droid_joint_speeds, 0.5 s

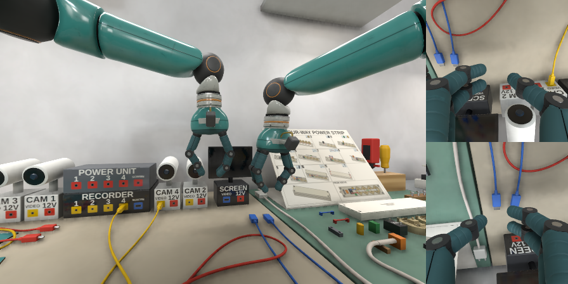R joints 115 46 -94 77 106 -73 -52, 582 -96 949, 8 6 -100, -24 97 4, 26, tips 0 -22 146, 12 21 147, -12 21 147. L joints 119 45 -90 84 106 -80 -20, 538 58 993, 7 -1 -100, -12 99 -2, 27, tips 0 22 146, 12 -22 146, -12 -21 147. Torso joints 447. Base. Head 7 0. Camera 195 11 1061, 99 12 0, 12 -99 0

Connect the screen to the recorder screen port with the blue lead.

[-0.19, -0.13, -0.11, -0.07, -0.10, 0.22, 0.03, 0.79, 0.000, 0.000, 0.000, 0.000, 0.000, 0.000, 0.000, 0.000, 0.000, 0.00, 0.00, 0.00, 0.00, 0.00, 0.00, 0.00, 0.79, 0.000, 0.000, 0.000, 0.000, 0.000, 0.000, 0.000, 0.000, 0.000, 0.000, 0.000, 0.000, 0.000, 0.00, 0.00]
